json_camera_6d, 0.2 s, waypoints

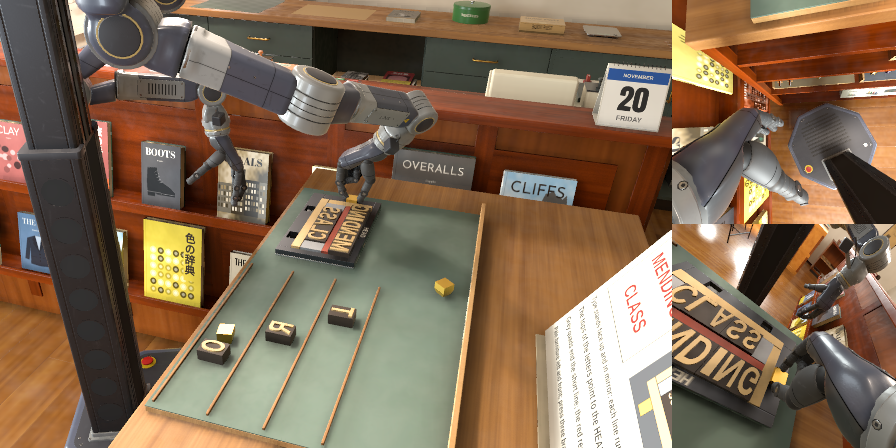R 37 -62 1293, -6 86 51, -96 -19 20, 8, tips 15 30 124, 15 62 125, 7 45 63, -10 42 56, -22 42 51. L -296 -81 1408, -51 85 16, -81 -41 -42, 96, tips 15 12 123, 21 -106 124, 4 -106 125, -13 -107 122, -28 -104 102. Base. Camera 645, 3 -86 -51
{"right": {"position": [0.037, -0.062, 1.293], "rotation": [-0.271, 0.481, -0.833, -0.961, -0.189, 0.203], "gripper": 0.008, "thumb": [0.015, 0.030, 0.124], "index": [0.015, 0.062, 0.125], "middle": [0.007, 0.045, 0.063], "ring": [-0.010, 0.042, 0.056], "little": [-0.022, 0.042, 0.051]}, "left": {"position": [-0.296, -0.081, 1.408], "rotation": [0.287, 0.342, -0.895, -0.812, -0.409, -0.417], "gripper": 0.096, "thumb": [0.015, 0.012, 0.123], "index": [0.021, -0.106, 0.124], "middle": [0.004, -0.106, 0.125], "ring": [-0.013, -0.107, 0.122], "little": [-0.028, -0.104, 0.102]}, "base": [0.000, 0.000, 0.000]}

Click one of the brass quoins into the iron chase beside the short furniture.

{"right": {"position": [0.037, -0.052, 1.299], "rotation": [-0.270, 0.481, -0.834, -0.961, -0.188, 0.203], "gripper": 0.000, "thumb": [0.019, 0.064, 0.109], "index": [0.022, 0.029, 0.109], "middle": [0.007, 0.045, 0.063], "ring": [-0.010, 0.043, 0.056], "little": [-0.021, 0.041, 0.051]}, "left": {"position": [-0.295, -0.081, 1.408], "rotation": [0.287, 0.342, -0.895, -0.812, -0.409, -0.417], "gripper": 0.096, "thumb": [0.015, 0.012, 0.123], "index": [0.021, -0.106, 0.124], "middle": [0.004, -0.106, 0.125], "ring": [-0.013, -0.107, 0.122], "little": [-0.028, -0.104, 0.102]}, "base": [0.000, 0.000, 0.000]}
